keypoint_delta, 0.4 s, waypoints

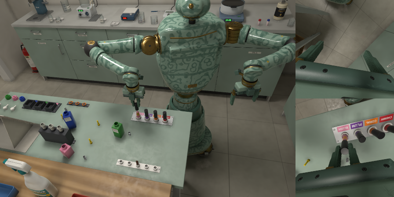R -145 831 823, -1 100 0, 97 1 -24, 20. L 428 819 785, 0 100 0, 99 0 12, 110. Base. Camera 952, -7 69 72, 100 9 0

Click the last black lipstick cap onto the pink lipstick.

R501513500519499495480499504 L500500500
